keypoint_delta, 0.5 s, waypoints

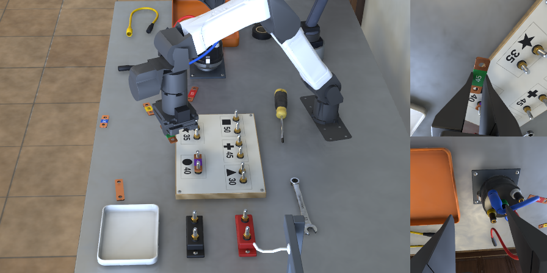R 36 876 1715, -6 100 -6, 22 -5 -97, 75. L -81 959 1267, 0 100 0, 90 -1 44, 17. Camera 1033, 0 61 79, 100 0 0

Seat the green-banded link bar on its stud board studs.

R500500500499501505501500496 L593494503491501473505499492
